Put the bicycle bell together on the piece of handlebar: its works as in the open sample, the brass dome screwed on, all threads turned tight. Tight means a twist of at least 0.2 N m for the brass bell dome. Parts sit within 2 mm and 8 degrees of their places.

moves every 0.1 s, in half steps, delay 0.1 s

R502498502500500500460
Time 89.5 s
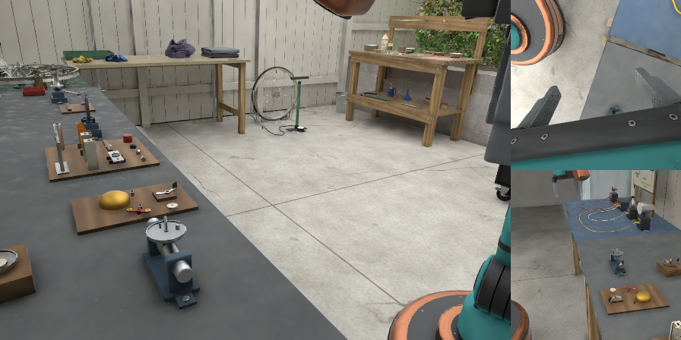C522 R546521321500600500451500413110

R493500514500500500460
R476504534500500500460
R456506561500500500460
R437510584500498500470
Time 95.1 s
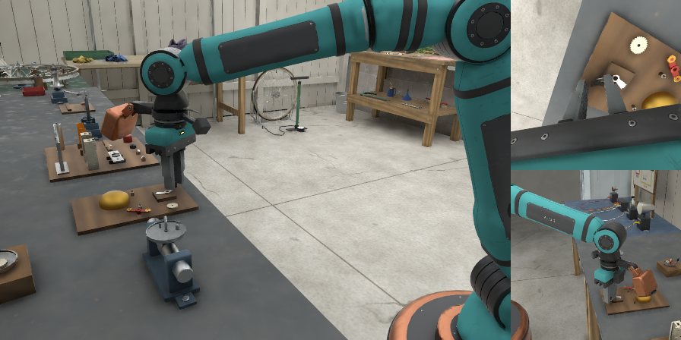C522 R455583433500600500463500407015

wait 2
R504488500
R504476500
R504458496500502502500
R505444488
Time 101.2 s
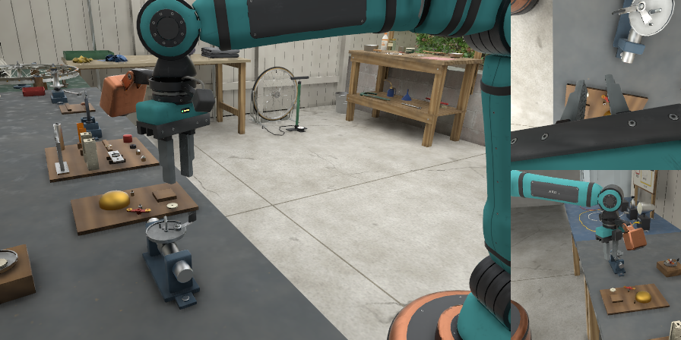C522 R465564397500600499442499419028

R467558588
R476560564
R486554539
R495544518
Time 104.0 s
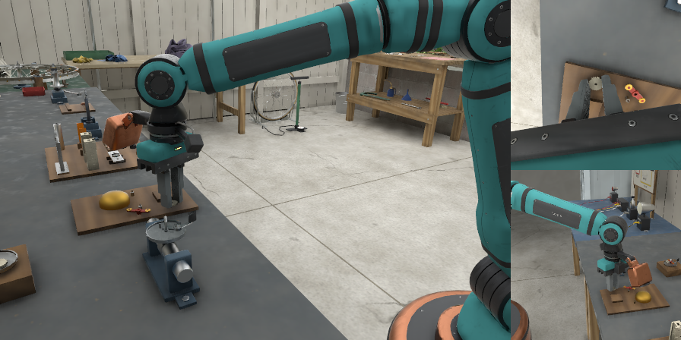C522 R458584415500600500445500417019

R509420455
R512418429
R514424407
R518436395
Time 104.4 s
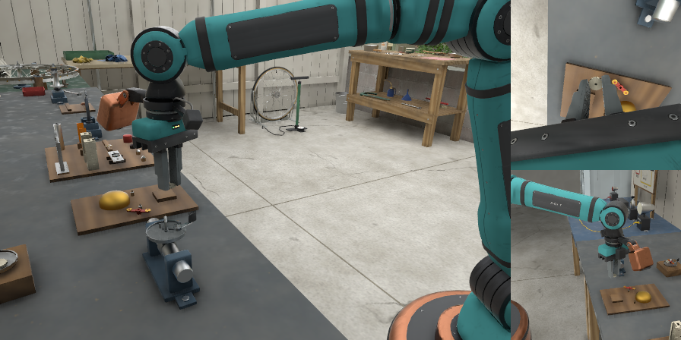C522 R459572408500600500445500417019

R519450387
R519462383
R519472379
R517488387
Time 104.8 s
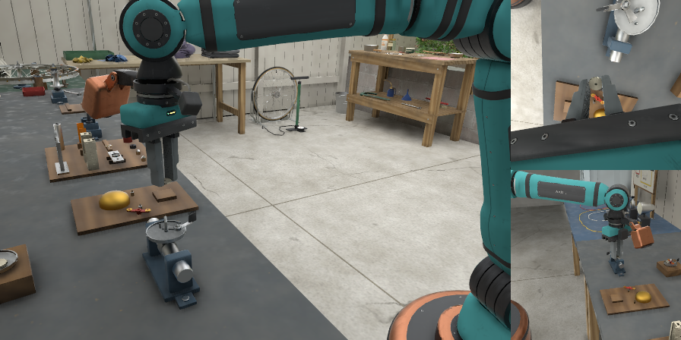C522 R462562388500600501445500417019

R516504403
R512522431
R508534461
R505534488
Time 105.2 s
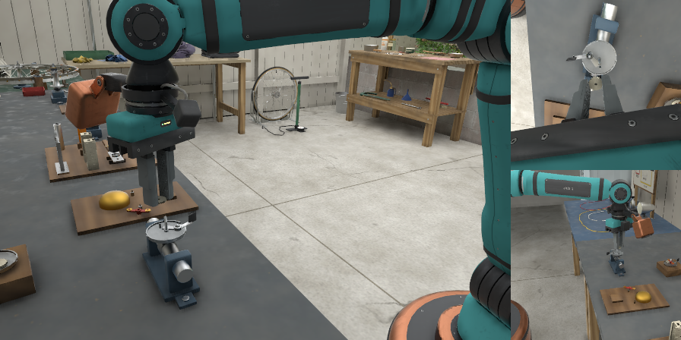C522 R464562370500600501445500417019

R504520498
hold
hold
hold
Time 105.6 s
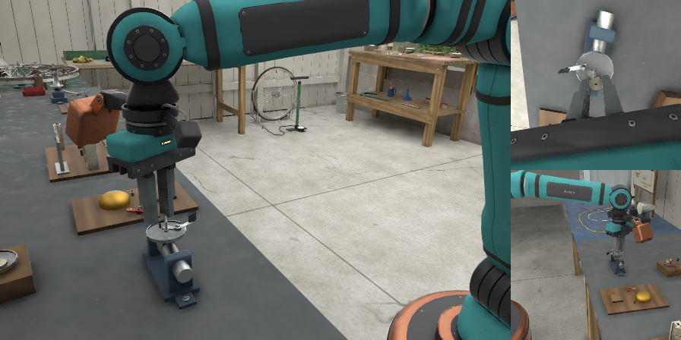C522 R464567369500600500445500417019

hold
R502500502
R502504502
R502506502
R502508502
R504508502
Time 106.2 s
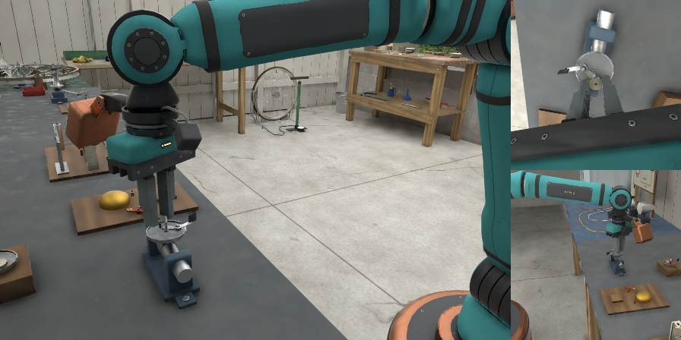C522 R464568369500600500445500417019

R504508502
R502508500
hold
hold
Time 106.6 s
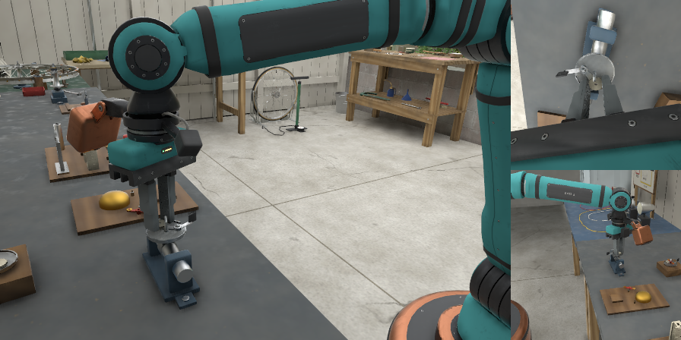C522 R464570369500600500445500417019

hold
R502498502500500500510
R502498502500500500507
hold
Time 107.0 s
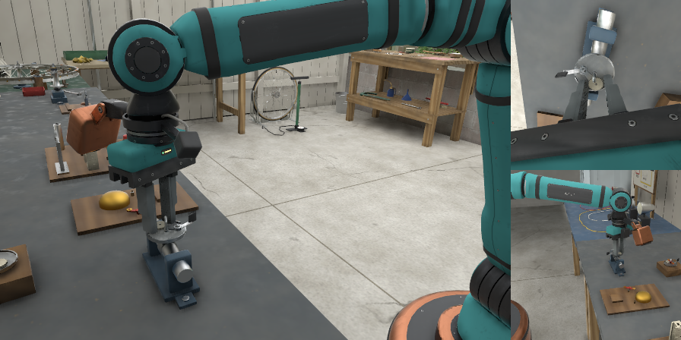C522 R464570369500600500445500417029

hold
R504494500
R504474500
R500454506
R490444529500496500500
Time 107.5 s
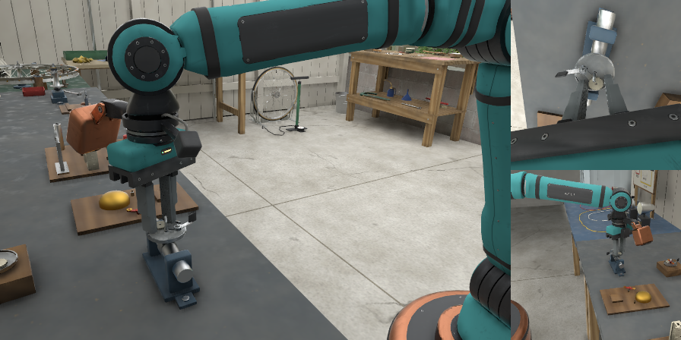C522 R464570369500600500445500417026

R475452558500490500500
R461474588500478500500
R452496609500470500500
R449518619500462500500
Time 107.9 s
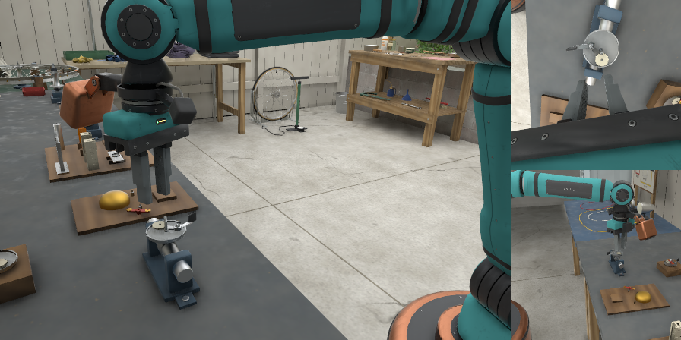C522 R460562377500600500450500414026

R449534617500458500500
R453550611500460502500
R458562599500464502500
R470566572500476502500
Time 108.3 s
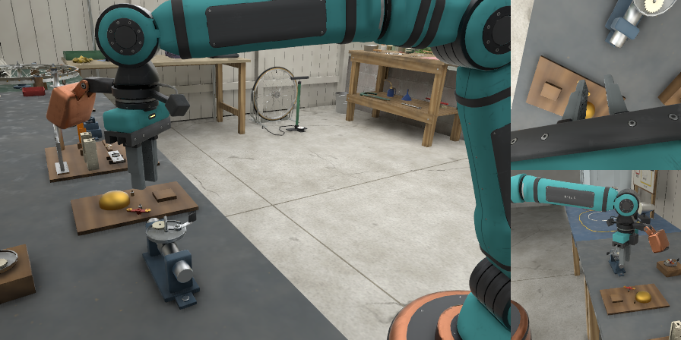C522 R451567397500600500472500404026

R483562545500486500500
R495548520
R501534510
R502518502
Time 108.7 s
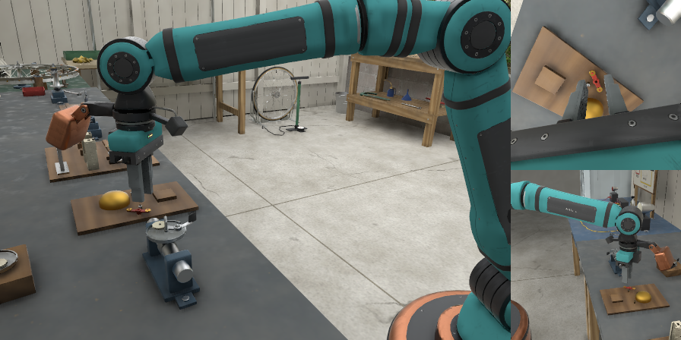C522 R447579407500600499483500401026

hold
hold
hold
R502506502
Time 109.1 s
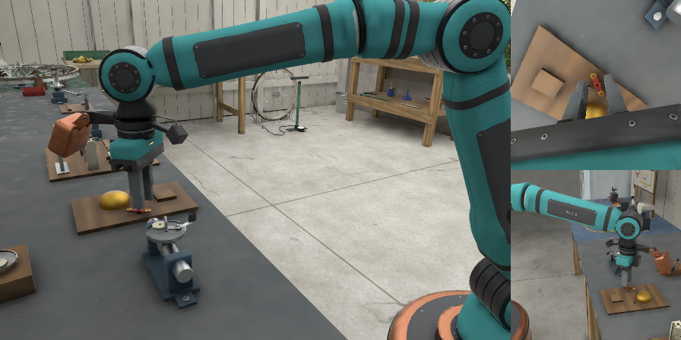C522 R447581407500600500483500401026

R502516502
R502522502
R502520500
hold
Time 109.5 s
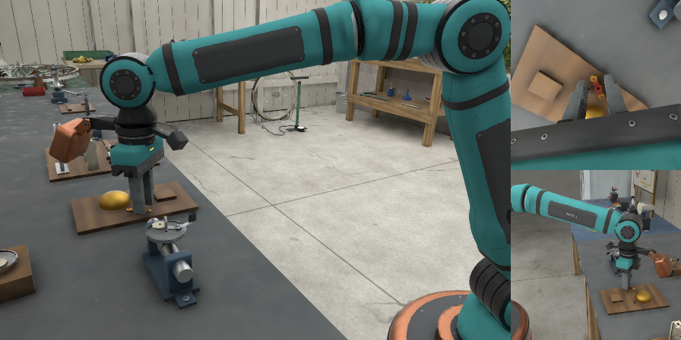C522 R447584408500600500483500401026

R502504500
hold
hold
R502496502500498502482
hold
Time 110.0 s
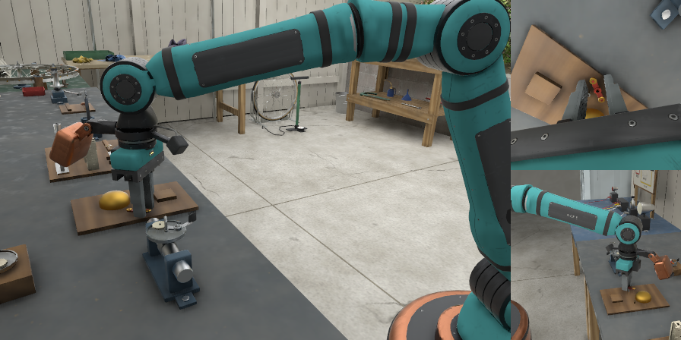C522 R447586407500600500483500401026

hold
R502498500500500500497
R502490500
R502478500500500500497
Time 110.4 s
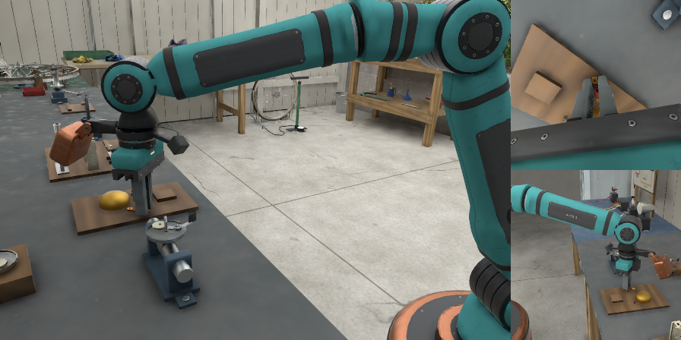C522 R446586408500600500484500401009

R504458498500504500497
R508442494500508500497
R515424477500518500500
R527412454500534500500
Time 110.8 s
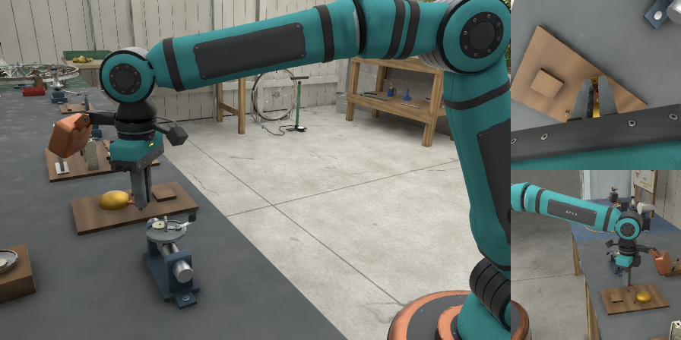C522 R447580407500600500482500402009

R540410427500550500500
R549418409500564500500
R554434397500572500500
R557446390500574500500
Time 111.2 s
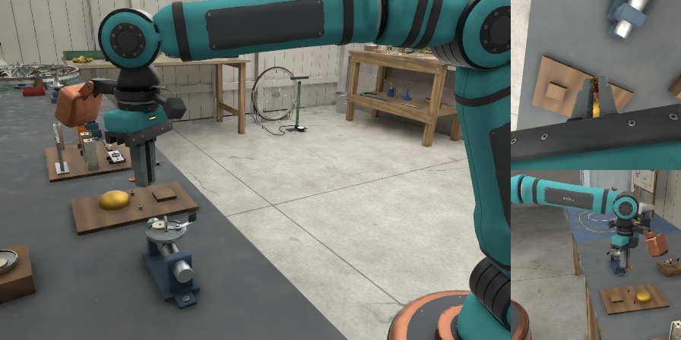C522 R452566396500600500457500410009

R559458386500572500500
R561472384500564500500
R556486394500550500500
R547502415498534500500
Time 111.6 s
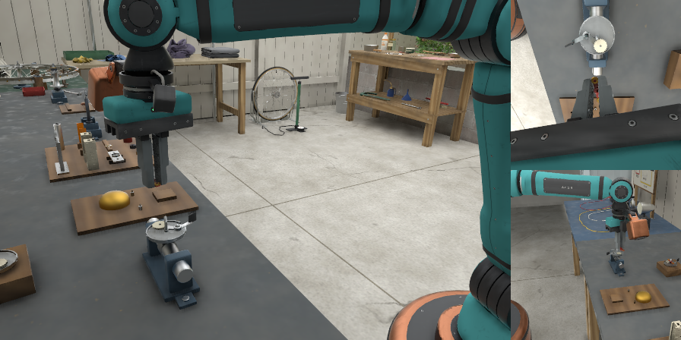C522 R462558376499600501422500437009

R533518444498518498500
R518528471
R507524490
hold
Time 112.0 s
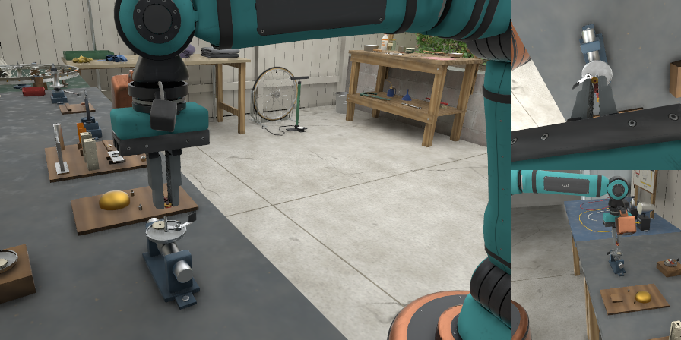C522 R468560364500600500413500450009

hold
hold
hold
R502500502
R504506502
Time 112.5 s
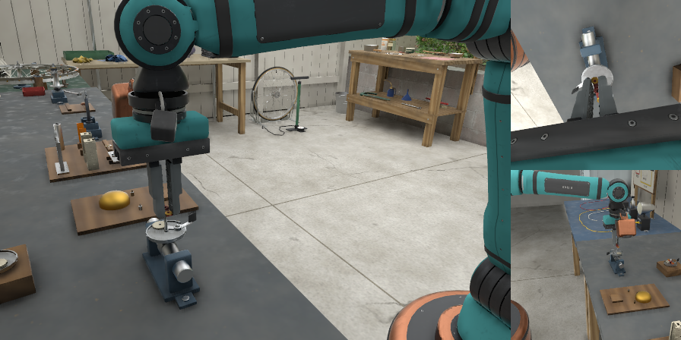C522 R468562364500600500413500450009

R504510502500498500500
R504510500
R502508500
R502508500
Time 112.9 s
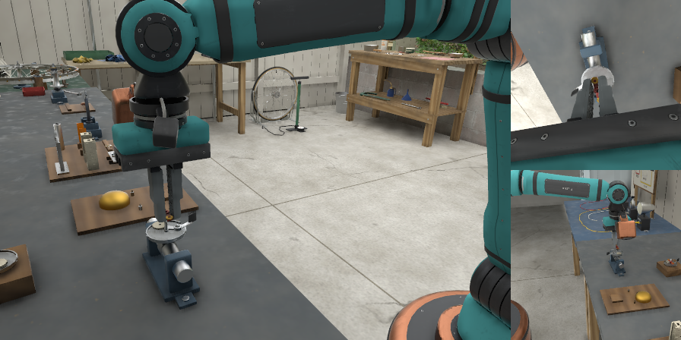C522 R469564364500600500414500449009

R502508500
R502510500
R502510500
R502510500
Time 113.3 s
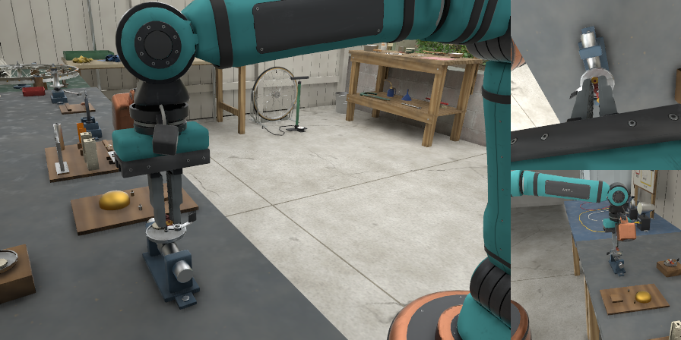C522 R468566364500600500414500449009

R504510500
R504508500
R504506500
hold
